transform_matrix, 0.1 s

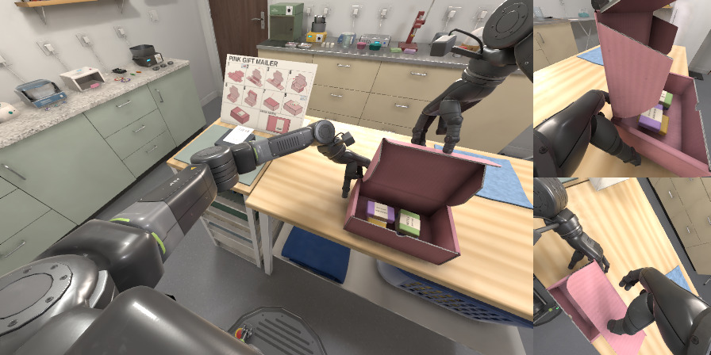R 569 -169 1078, -53 -18 -83, 79 27 -56, 68, tips 15 5 125, 23 88 126, 6 89 126, -10 40 67, -21 40 60. L 545 -76 899, -46 -42 -79, -67 74 0, 96, tips 15 12 123, 24 -105 124, 7 -106 125, -10 -40 66, -21 -39 59. Base. Head 24 44. Camera 101 35 1355, 61 29 -74, 41 -91 -3
right matrix: -0.320 0.787 -0.528 0.569 0.948 0.267 -0.176 -0.169 0.003 -0.557 -0.831 1.078; gripper: 0.068; thumb: 0.015 0.005 0.125; index: 0.023 0.088 0.126; middle: 0.006 0.089 0.126; ring: -0.010 0.040 0.067; little: -0.021 0.040 0.060
left matrix: -0.583 -0.672 -0.457 0.545 -0.528 0.741 -0.415 -0.076 0.618 0.000 -0.787 0.899; gripper: 0.096; thumb: 0.015 0.012 0.123; index: 0.024 -0.105 0.124; middle: 0.007 -0.106 0.125; ring: -0.010 -0.040 0.066; little: -0.021 -0.039 0.059
base: 0.000 0.000 0.000
head: 0.420 0.769

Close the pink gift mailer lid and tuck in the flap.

right matrix: -0.320 0.850 -0.419 0.539 0.948 0.286 -0.143 -0.169 -0.001 -0.443 -0.897 1.064; thumb: 0.015 0.006 0.125
left matrix: -0.584 -0.671 -0.457 0.544 -0.529 0.741 -0.414 -0.077 0.616 0.000 -0.788 0.899; index: 0.024 -0.106 0.124
